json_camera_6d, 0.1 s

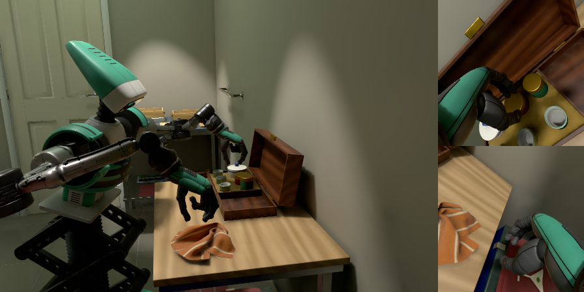R -55 173 920, 2 97 24, 100 -3 5, 29, tips 15 24 125, 24 69 125, 6 67 125, -10 40 66, -21 39 59. L 60 60 1467, 6 97 24, -100 6 1, 31, tips 15 -24 124, 24 -70 125, 6 -70 125, -10 -40 66, -21 -40 59. Base. Camera 547, -3 -97 -24
{"right": {"position": [-0.055, 0.173, 0.920], "rotation": [-0.059, -0.237, 0.970, 0.998, -0.034, 0.053], "gripper": 0.029, "thumb": [0.015, 0.024, 0.125], "index": [0.024, 0.069, 0.125], "middle": [0.006, 0.067, 0.125], "ring": [-0.010, 0.040, 0.066], "little": [-0.021, 0.039, 0.059]}, "left": {"position": [0.060, 0.060, 1.467], "rotation": [0.009, 0.238, -0.971, -0.998, 0.057, 0.005], "gripper": 0.031, "thumb": [0.015, -0.024, 0.124], "index": [0.024, -0.070, 0.125], "middle": [0.006, -0.070, 0.125], "ring": [-0.010, -0.040, 0.066], "little": [-0.021, -0.040, 0.059]}, "base": [0.000, 0.000, 0.000]}

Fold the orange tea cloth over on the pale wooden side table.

{"right": {"position": [-0.052, 0.178, 0.925], "rotation": [-0.214, -0.230, 0.949, 0.977, -0.076, 0.201], "gripper": 0.025, "thumb": [0.015, 0.028, 0.124], "index": [0.024, 0.066, 0.125], "middle": [0.006, 0.066, 0.124], "ring": [-0.010, 0.040, 0.066], "little": [-0.021, 0.039, 0.059]}, "left": {"position": [0.045, 0.076, 1.412], "rotation": [-0.057, 0.240, -0.969, -0.997, 0.034, 0.067], "gripper": 0.030, "thumb": [0.015, -0.024, 0.124], "index": [0.024, -0.070, 0.125], "middle": [0.006, -0.070, 0.125], "ring": [-0.010, -0.040, 0.066], "little": [-0.021, -0.039, 0.060]}, "base": [0.000, 0.000, 0.000]}
